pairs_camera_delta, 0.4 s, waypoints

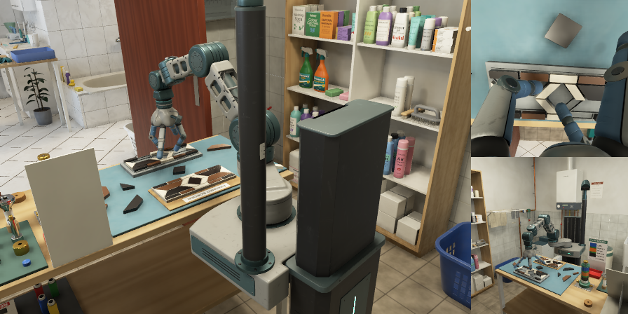R -256 -38 1517, 3 92 40, -100 -1 9, 37, tips 0 -28 158, 124 0 138, 0 27 157, -123 0 139. Base. Camera 1510, -3 -91 -42

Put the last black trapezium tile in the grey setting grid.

position x=-30 y=+63 z=-142 rotation rx=+0.8 ry=+2.6 rz=+0.9 grip=+4 thumb thumb_x=+0 thumb_y=-1 thumb_z=+0 index index_x=+0 index_y=+0 index_z=+1 middle middle_x=+0 middle_y=+2 middle_z=+0 ring ring_x=-1 ring_y=+0 ring_z=-1 | base forward=+0 left=+0 turn_left=+0.0
